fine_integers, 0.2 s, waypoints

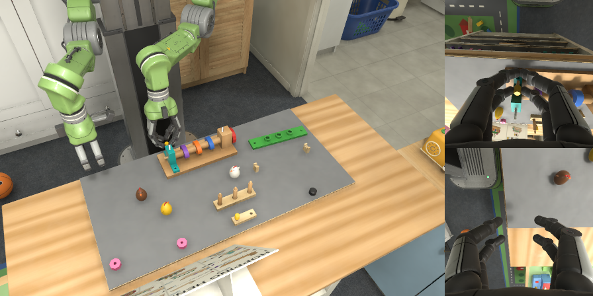R 425 -297 130, 0 0 -100, 100 2 0, 53, tips 18 -34 147, 18 34 147, -18 34 146, -18 -34 146. L 398 -80 71, 22 -5 -97, -1 100 -5, 0, tips 18 8 146, 18 -5 146, -18 -15 146, -18 11 147. Base. Camera 1131 -249 869, -59 30 -75, 43 90 2
42454,-29655,12979,-21965,-22398,-27,5274,1845,-3431,14702,1842,3443,14695,-1842,3363,14627,-1842,-3373,14632,39780,-8012,7076,-173,29176,-773,0,1842,766,14606,1842,-525,14611,-1842,-1524,14618,-1842,1092,14684,0,0,0

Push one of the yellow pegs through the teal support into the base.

42431,-29660,12996,-21964,-22394,-27,5311,1845,-3517,14654,1842,3453,14734,-1842,3337,14629,-1842,-3401,14636,39759,-8094,6909,-152,29155,-815,0,1842,523,14499,1842,-140,14435,-1842,-1001,14432,-1842,503,14471,-2,2,-2
